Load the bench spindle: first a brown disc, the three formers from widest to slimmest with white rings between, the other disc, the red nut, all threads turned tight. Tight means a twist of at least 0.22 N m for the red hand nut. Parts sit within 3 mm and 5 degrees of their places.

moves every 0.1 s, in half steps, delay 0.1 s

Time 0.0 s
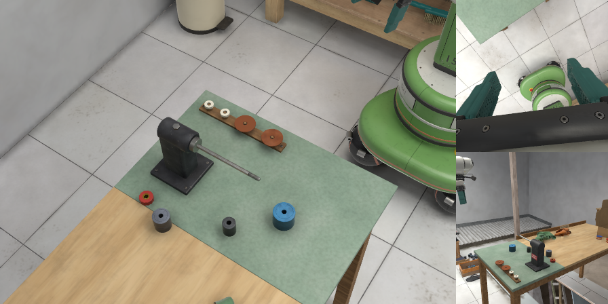C554 R575713496485599502443490582094e645690452

hold
B501501500
B505502500
B509505501
B513508501
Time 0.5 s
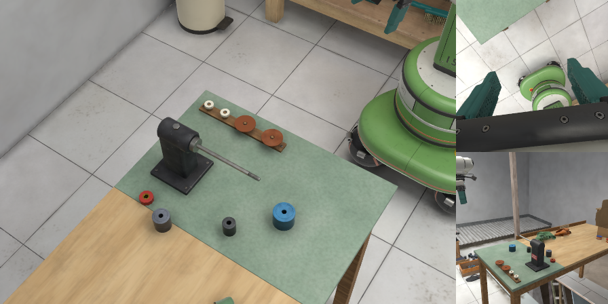C554 R574712494485599502443490582094e644690451

B518510501
B522512502
B525514503
B528516502
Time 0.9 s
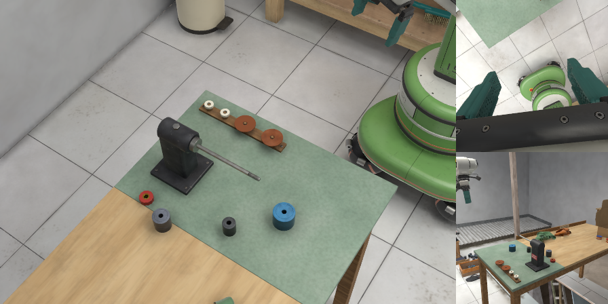C554 R573713484485599502443490581094e644690442

R500500500 B531517502
B534518503
B536520503
B537521503
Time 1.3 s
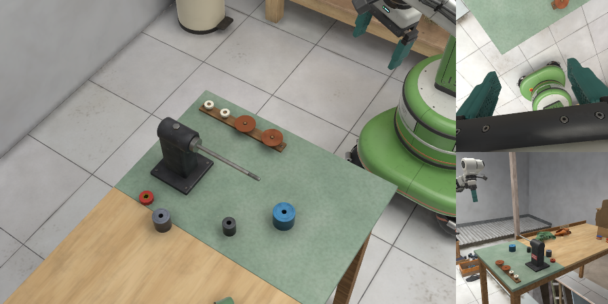C554 R572713467485599502442490581094e643690426

B538521503
B539521503
B538521503
B537521504
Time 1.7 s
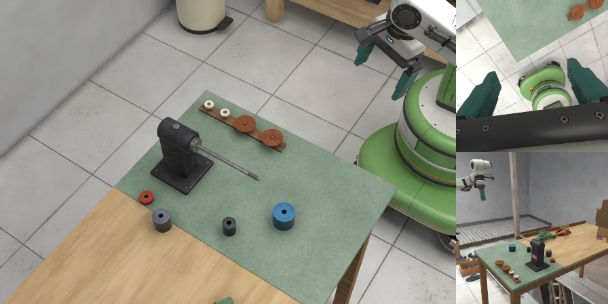C554 R570713446485599502441490580094e642690407

B536520503
B535519503
B533518503
B530517502
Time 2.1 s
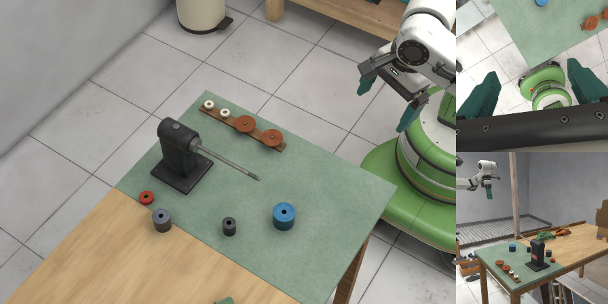C554 R569713427485599502441490580094e641690388

B526515502
B523512502
B519510502
B515508501
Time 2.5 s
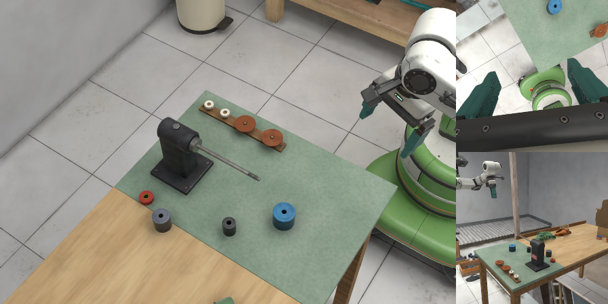C554 R568713414485599502440490579094e640690374

B511506501
B506504501
hold
hold
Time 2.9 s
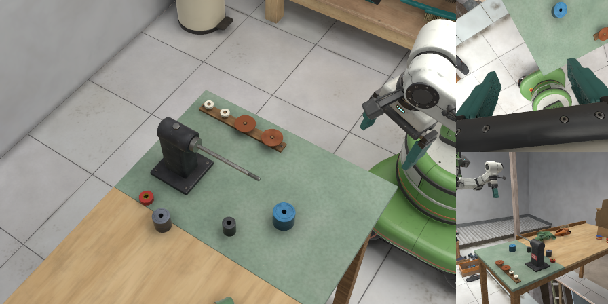C554 R568713409485599502440490579094e640690368

hold
hold
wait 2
E488498
E462493
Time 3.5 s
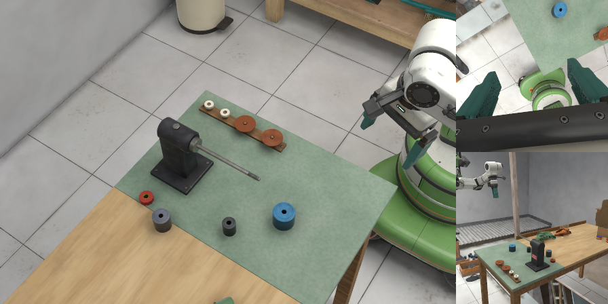C554 R568713409485599502440490579094e640690368

E434487
E419484
E427485
E453491
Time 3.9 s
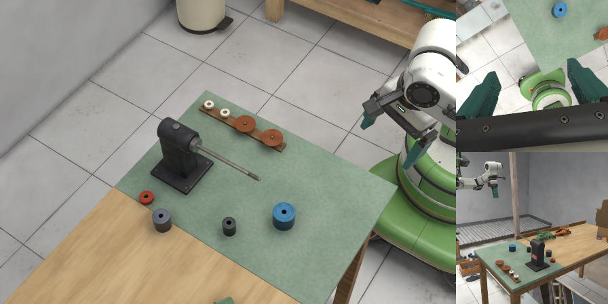C554 R568713409485599502440490579094e640690368

hold
hold
hold
hold
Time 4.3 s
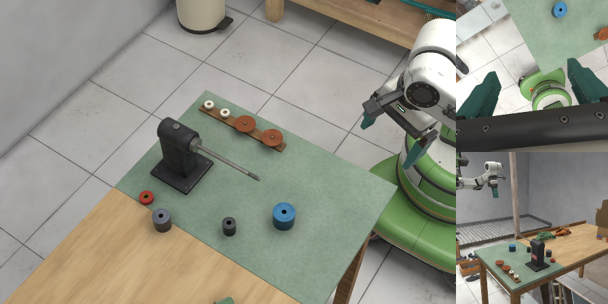C554 R568713409485599502440490579094e640690368

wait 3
R494502502
R482510503499500502500
R462522506497502505500
R445534511498502507500
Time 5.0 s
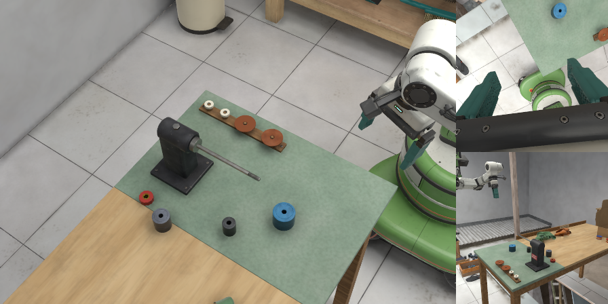C554 R567714409485599501440490579094e639690368

R428546516496502507500
R413558524494504510500
R404568535491506513500
R395578546490508515500
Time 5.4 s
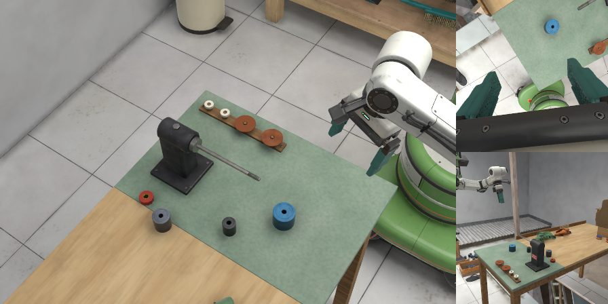C554 R552723412480598499442489581094e627695368

R390586560490510515500
R388594575488514518500
R393600591486518518500
R401602607487522520500
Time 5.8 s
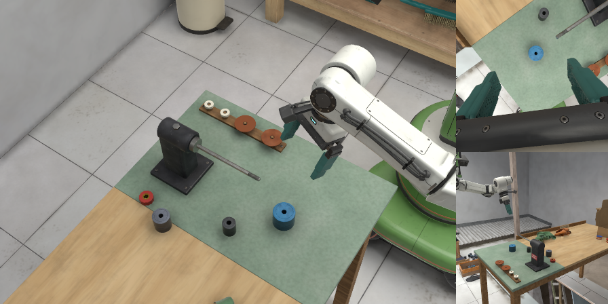C554 R529741424469595494450489586094e606704373

R413602618486524523500
R428600626486528523500
R444596634488530524500
R460592638490532524500e429546574
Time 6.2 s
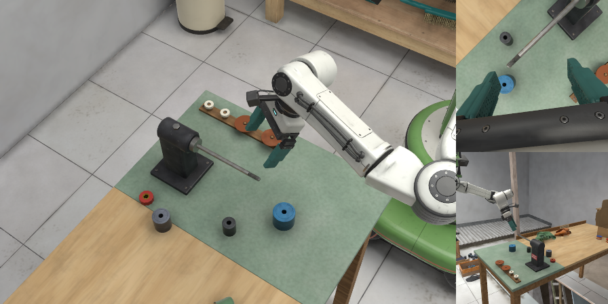C554 R511763448454589491467493594094e585715386

R477584638490534524500e438540574
R489574630491534521500e447538571
R501564620493532519500e458536566
R509554606494530516500e468530557
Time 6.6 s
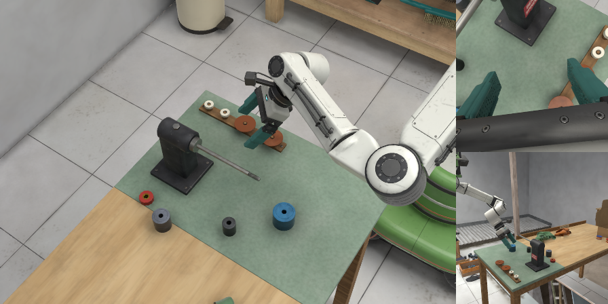C554 R505781476440580497491496600094e572725401

R515542589497526513500e478522548
R515532568499520511500e485518535
R511522547498514509500e491512526
R507512525499508504500
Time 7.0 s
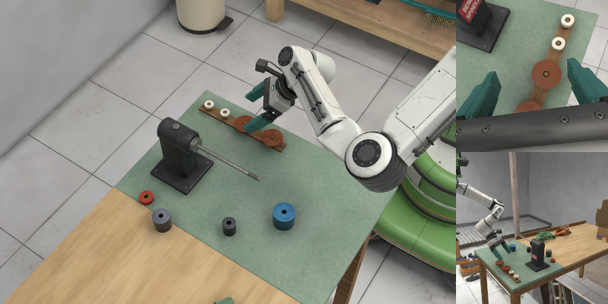C554 R507791496432573507510500600094e566730412

hold
hold
hold
R492516502500500500477
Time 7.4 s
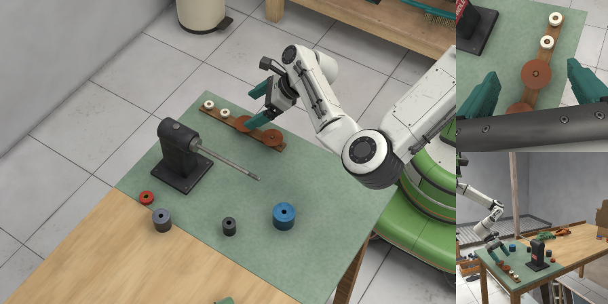C554 R508793499431572509513500599094e566731414

R485538504
R479556506
R476560505
R480546504
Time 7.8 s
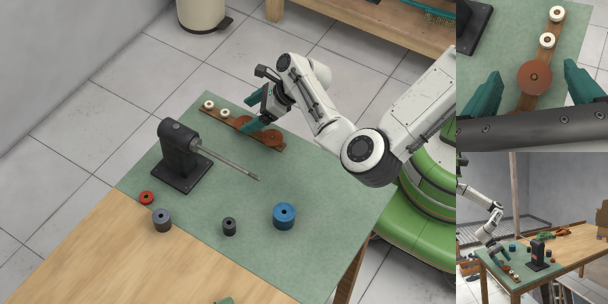C554 R504801500431572509513500599081e566733416

R490526501
hold
hold
hold
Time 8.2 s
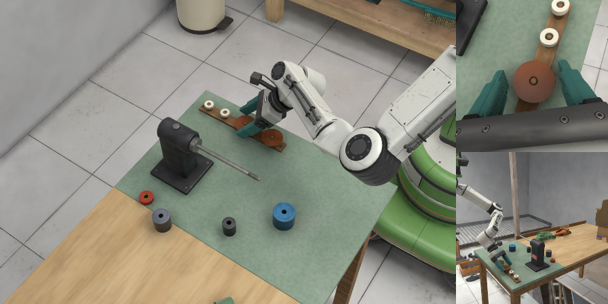C554 R502806500431572509513500599071e566735419

R500500500502500499460
R500500500502500499460
R500498500500500500460
hold
R500500500500500500460
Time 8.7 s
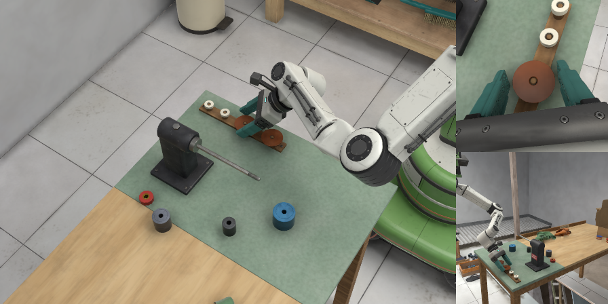C554 R502806500431572510513499599063e566735419

R500500500500500500490
R500494500500500500490
R500482500500500500490
R500472500
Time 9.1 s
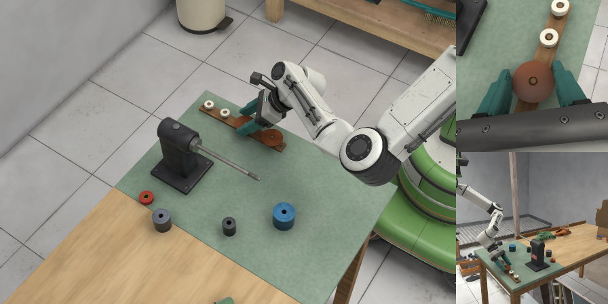C554 R502806500431572510513500599057e566735419

R500468500
R501474502
hold
hold
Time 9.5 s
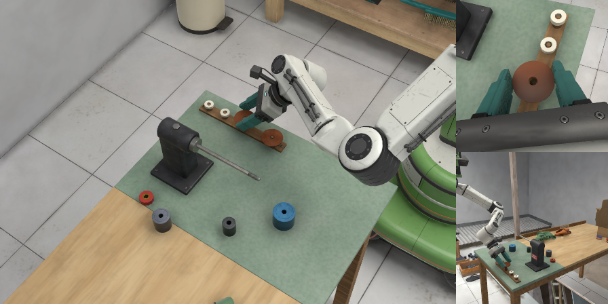C554 R502800500431572510513499599057e565733417

R500500500
hold
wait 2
R504480491510490499500
R509462479520478498500
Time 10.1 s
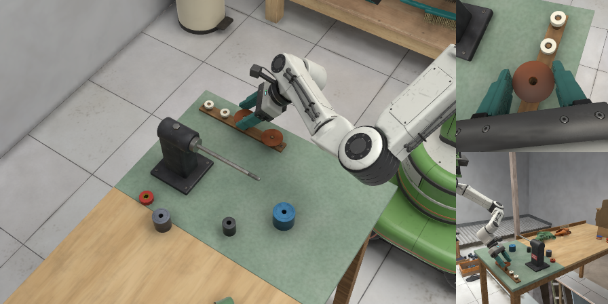C554 R502800500431572510513499599057e565733417

R519454457532466497500
R526456439542458494500
R532460422552450494500
R532464416556444492500
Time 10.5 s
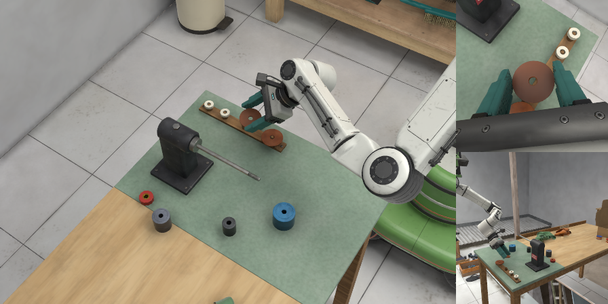C554 R507790489431572510486473595057e575736408

R532472414556442492500
R530476417556444492500
R530480417559444494500e628540481
R529482417559444494500e626536491
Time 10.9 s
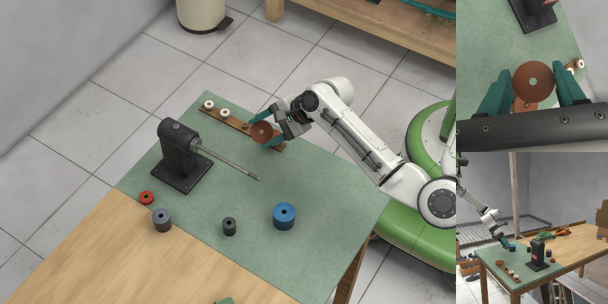C554 R513784471430571511449440562057e600744398

R527484418560446491500e616528500
R526484416560446491500
R526484414560446491500
R523484412560448491500
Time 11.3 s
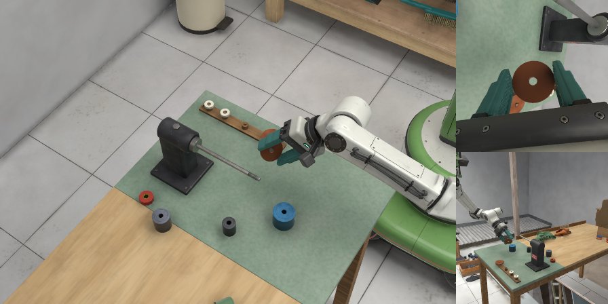C554 R519781453429569514431428507057e626751397

R520486407560448491500
R511486407560450491500e563514526
R490488420558454492500
R468490438552460492500
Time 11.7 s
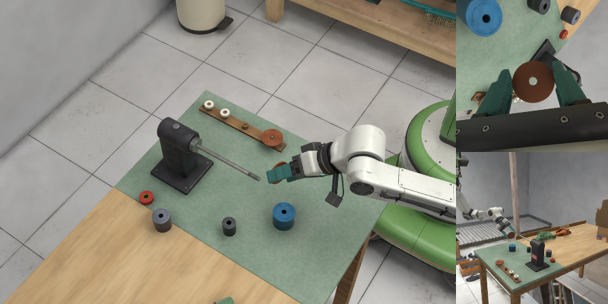C554 R522778434427567517435442451057e643753401

R457494475542468492500
R458496506530478496500
R473498514514488498500
hold
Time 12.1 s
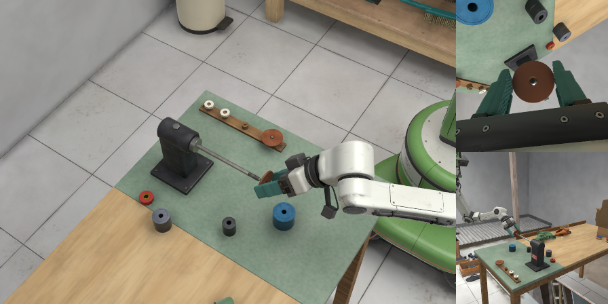C554 R514776430427565521446463425057e638758407

hold
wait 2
R499500502
R495504505
R494506508
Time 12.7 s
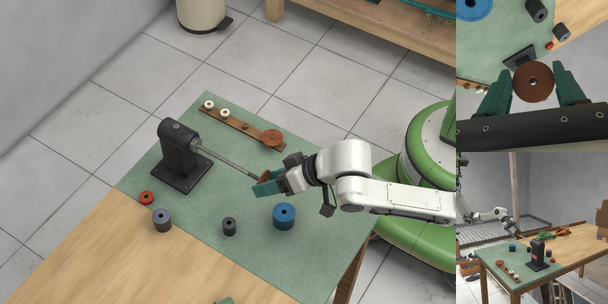C554 R514777430426565520446463424057e637759408

R494504508
R492502508
R491500507
R491500507
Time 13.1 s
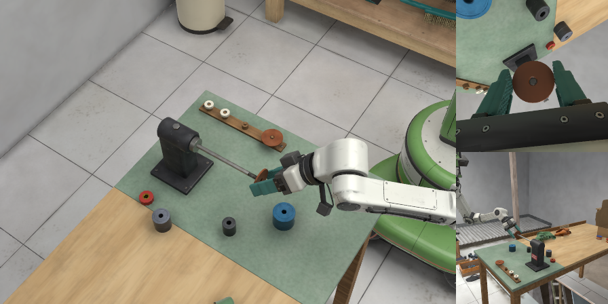C554 R512778432427565520446463424057e635760409

hold
hold
hold
R497498503
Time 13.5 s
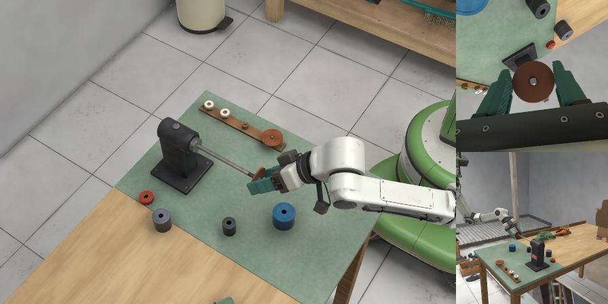C554 R511778433427565520446463424057e634760409

R491498507
R485500513
R476500517
R469500521
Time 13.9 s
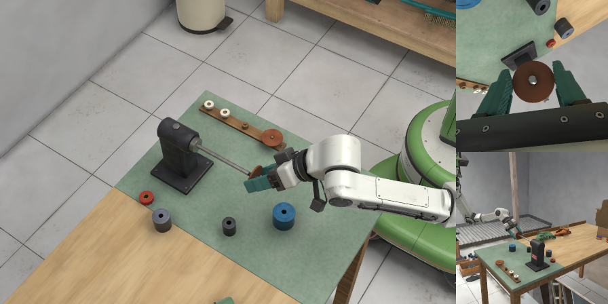C554 R509778435427565520446463424057e632760409

R462498527
R448498537501500502500
R436500547
R427500552
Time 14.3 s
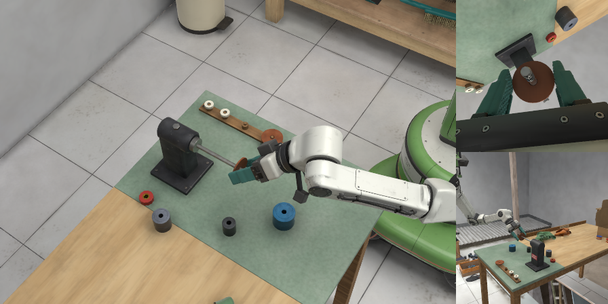C554 R499778441426565521446463424057e622761411

R425498552
R425498552
R429498551
R445498540
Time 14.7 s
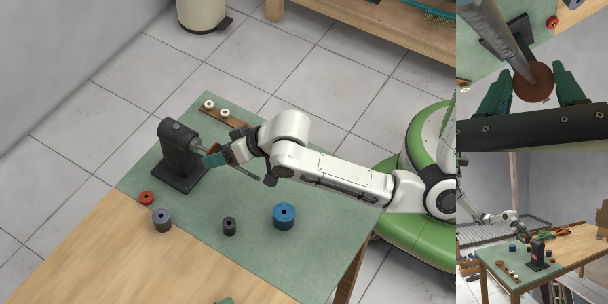C554 R483778452427565521446463424057e605758413

R464498527
R481500514
R491500507
hold
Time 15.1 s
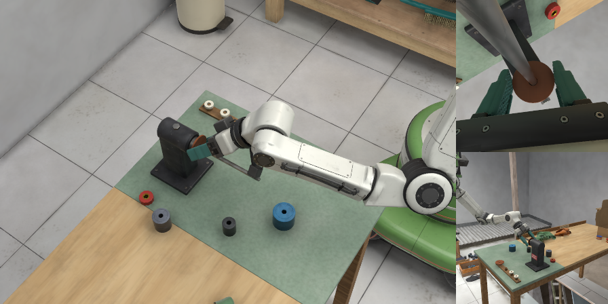C554 R477778457426564520447462424057e596756414

hold
R500500500500500500500
hold
hold
hold
R500500500
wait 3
R500498500500500500519
hold
hold
R500500500
hold
hold
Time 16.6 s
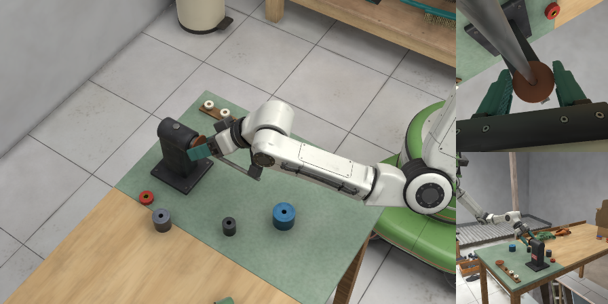C554 R477778457426564520447463424057e596756414

hold
hold
hold
hold
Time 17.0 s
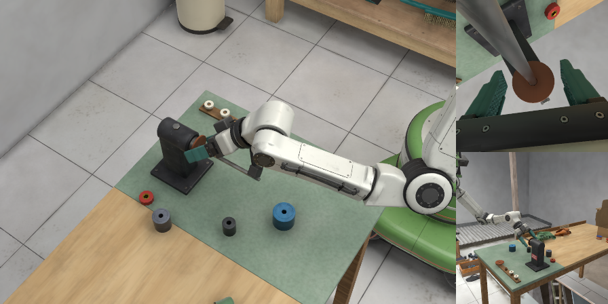C554 R477778457426564520447463424076e596756414

R504496501
R516482498496504501500
R531466493487512504496
R548452484469526509500
R562448478453540511500
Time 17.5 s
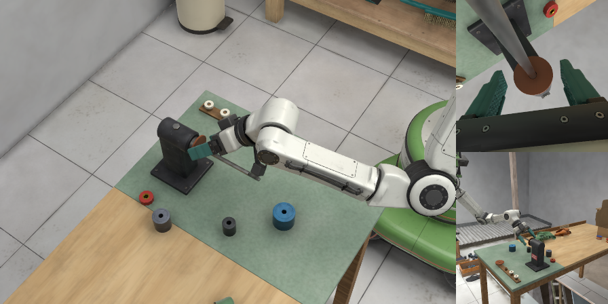C554 R480774456426564520445459428076e598756413

R571454472441550512500
R576466468435554514500
R577480464433554513500e550430411
R578492459432552511500
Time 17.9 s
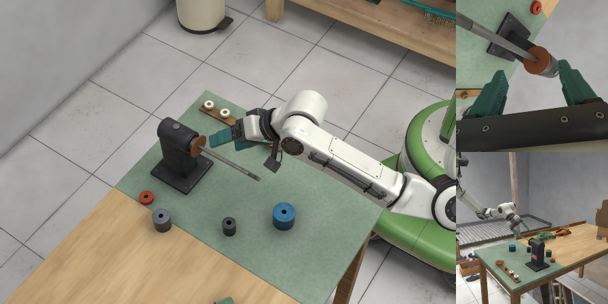C554 R494765451426565519433432471072e607748398

R573506458432552509500
R571520457429552507500
R567530458429550506500
R565540459430548503500
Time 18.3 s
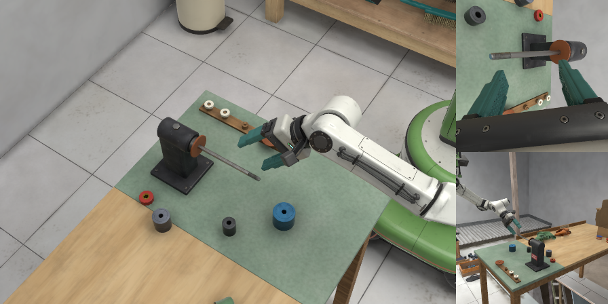C554 R510765442427567513439428533072e617731382

R559550458429546497500
R555558460427540493500
R546566464428530487500
R536566471435520483500
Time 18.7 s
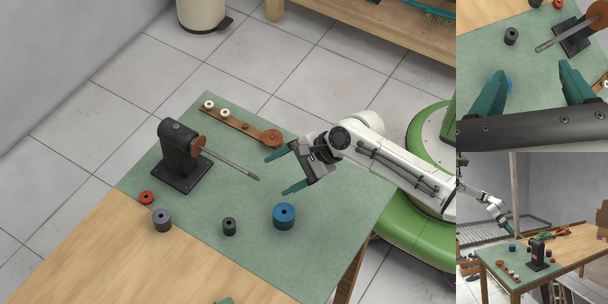C554 R523776433430571500458459581072e620716374

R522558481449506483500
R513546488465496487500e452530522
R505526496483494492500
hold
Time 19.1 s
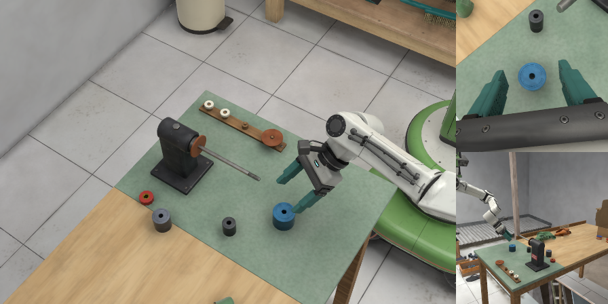C554 R528788429437574477463497593072e609717376

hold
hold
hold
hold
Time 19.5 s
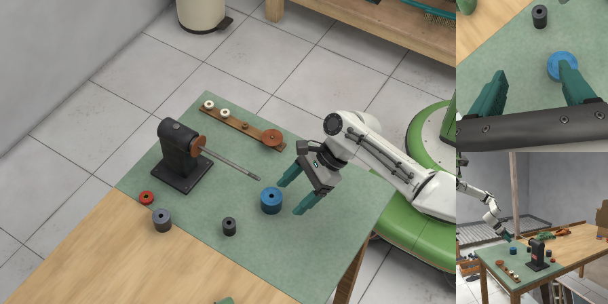C554 R529789429438575475462500592072e608718377

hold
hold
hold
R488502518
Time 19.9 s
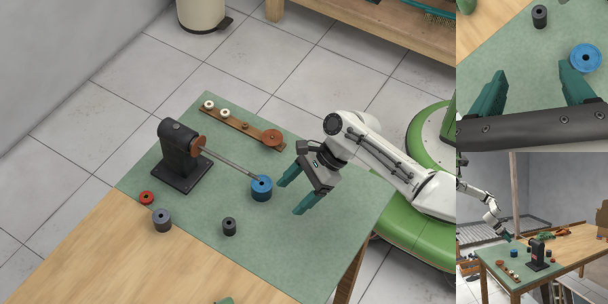C554 R529789429438575475462500592072e608718377

R475506538
R461512559
R449516570500500500495
R447524571
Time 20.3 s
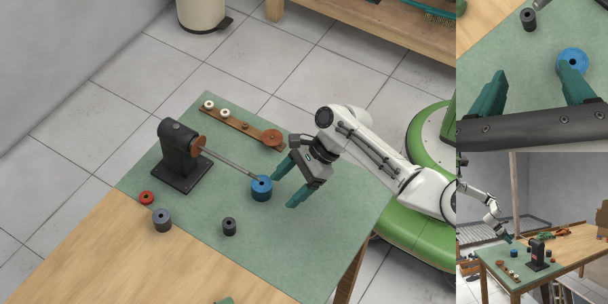C554 R524791436439575475462500592072e601722382

R452530559
R462540534
R474550510
R485540498
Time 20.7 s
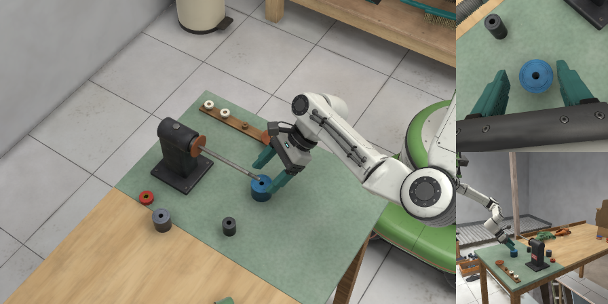C554 R514797448439575474461500592067e588730392

R493522498
hold
hold
R500500500
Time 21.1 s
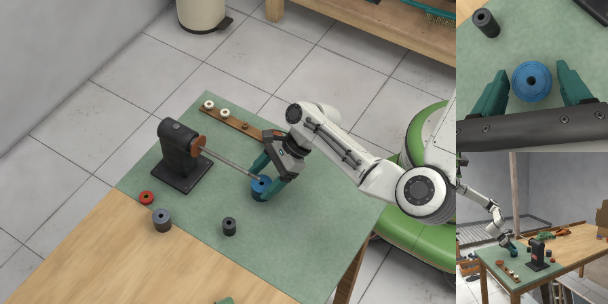C554 R511803447439575475462500592067e588732394

R500500500498500501460
R500500500498500501460
R500498500500500500460
hold
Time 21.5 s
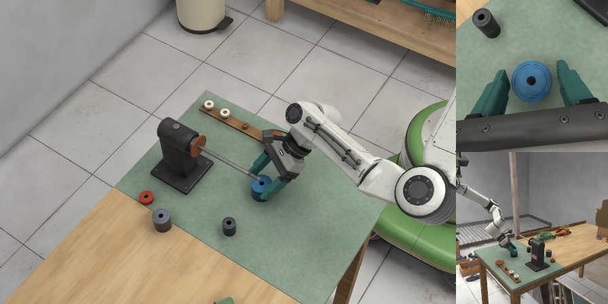C554 R511803447438574474462500592067e588732394

hold
R500500500500500500460
R500500500500500500490
R500500500500500500490
R500494500500500500490
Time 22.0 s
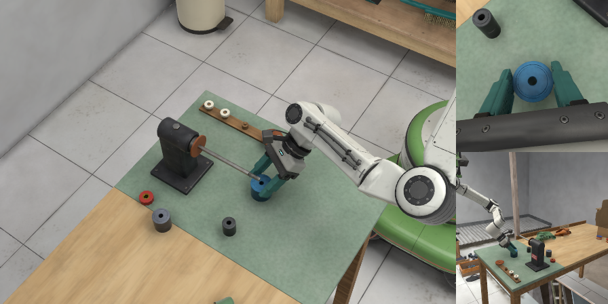C554 R511803447438575474462500592052e588732394

R500482500
R500472500
R500468500
R500474500e503494495
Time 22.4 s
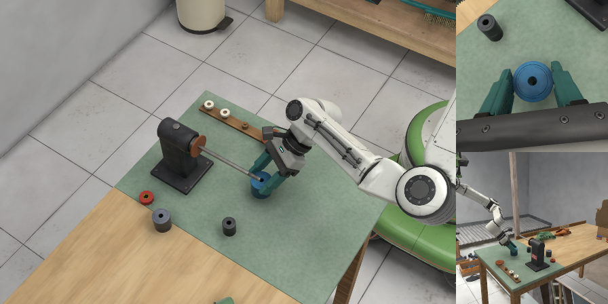C554 R511799447438575474462500592052e588731393

R501486502
hold
hold
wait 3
R505488495509490504500
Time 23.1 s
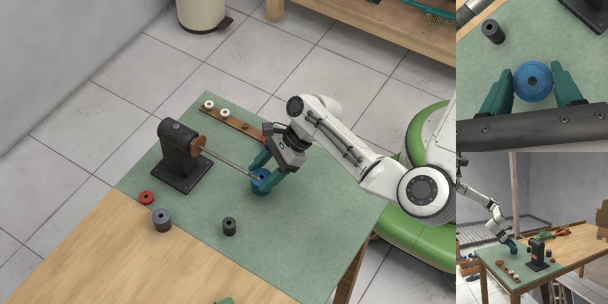C554 R511797447438575474462500592052e588730392

R511478487519476509500
R520472476531464514500
R528472467540454518500
R533472462547446520500
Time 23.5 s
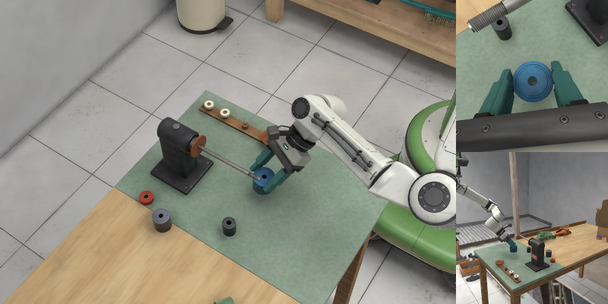C554 R514793445438574475448486585052e595733391

R534476459552442521500
R534478459555442520500
R532478460558444521500
R530478460558444521500
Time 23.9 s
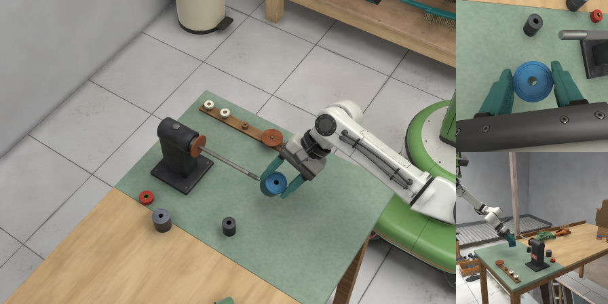C554 R521788436437574477426451546052e617742390

R530480460559446519500e603540540
R528480459561448518500e597534543
R526478459563452517500e589526541
R514476463567456516500
